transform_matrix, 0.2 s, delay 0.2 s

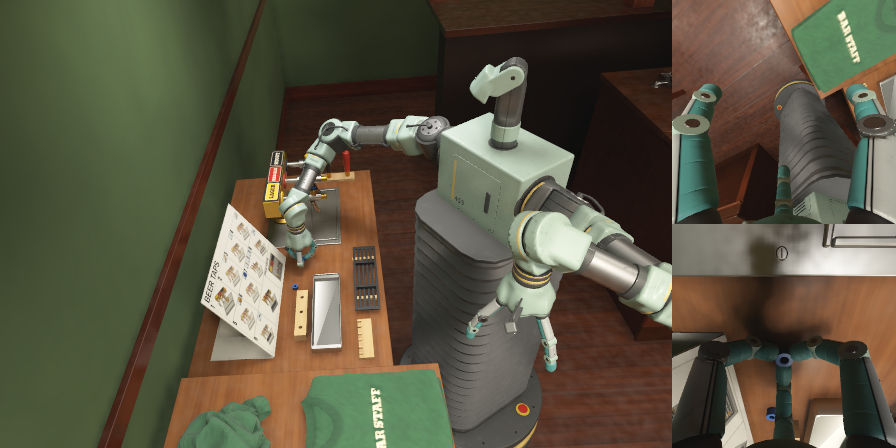R 412 -469 6, 0 0 -100, -50 87 0, 14, tips 0 -15 132, 13 7 132, -13 7 132. L 334 358 450, 0 0 -100, 84 -54 0, 142, tips 0 82 147, 71 -41 147, -71 -41 147. Base. Camera 849 687 1204, -35 -68 -65, -86 51 -8
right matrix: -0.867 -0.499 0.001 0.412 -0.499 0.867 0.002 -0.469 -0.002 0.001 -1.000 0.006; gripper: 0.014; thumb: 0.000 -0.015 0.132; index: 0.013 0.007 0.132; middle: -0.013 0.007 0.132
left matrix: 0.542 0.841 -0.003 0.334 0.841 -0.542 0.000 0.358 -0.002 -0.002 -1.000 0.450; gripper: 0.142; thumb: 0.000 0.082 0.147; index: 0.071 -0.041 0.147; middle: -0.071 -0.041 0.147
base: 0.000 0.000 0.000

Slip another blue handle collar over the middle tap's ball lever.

right matrix: -0.867 -0.499 0.001 0.413 -0.499 0.867 0.002 -0.459 -0.001 0.001 -1.000 0.093; gripper: 0.000; thumb: 0.000 -0.012 0.129; index: 0.007 0.004 0.128; middle: -0.007 0.004 0.128
left matrix: 0.542 0.841 -0.003 0.334 0.841 -0.542 -0.001 0.358 -0.003 -0.002 -1.000 0.450
